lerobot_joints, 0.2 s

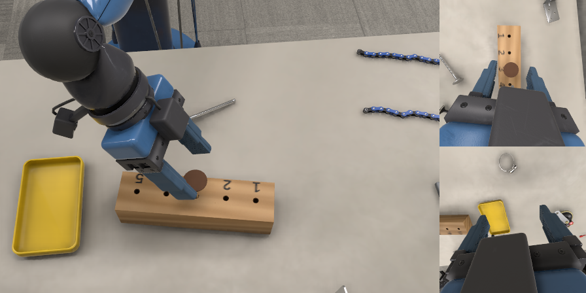R joints -3 50 36 0 -86 3, 695 -179 172, 0 0 -100, 0 -100 0, 94. L joints -22 32 56 -30 -89 93, 623 116 133, 18 47 -86, 94 -34 1, 56. Torso joints 773. Camera 889 123 636, -50 6 -86, 10 100 1
{"right_j1.pos": -3.4, "right_j2.pos": 50.1, "right_j3.pos": 36.2, "right_j4.pos": 0.0, "right_j5.pos": -86.3, "right_j6.pos": 3.4, "right_grip.pos": 100, "left_j1.pos": -22.1, "left_j2.pos": 32.5, "left_j3.pos": 56.1, "left_j4.pos": -30.3, "left_j5.pos": -89.3, "left_j6.pos": 92.9, "left_grip.pos": 60, "t1.pos": 772.9}

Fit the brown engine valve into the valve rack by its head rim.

{"right_j1.pos": -3.4, "right_j2.pos": 50.1, "right_j3.pos": 36.2, "right_j4.pos": 0.0, "right_j5.pos": -86.3, "right_j6.pos": 3.4, "right_grip.pos": 100, "left_j1.pos": -22.1, "left_j2.pos": 33.5, "left_j3.pos": 49.8, "left_j4.pos": -30.4, "left_j5.pos": -84.7, "left_j6.pos": 95.5, "left_grip.pos": 60, "t1.pos": 772.9}
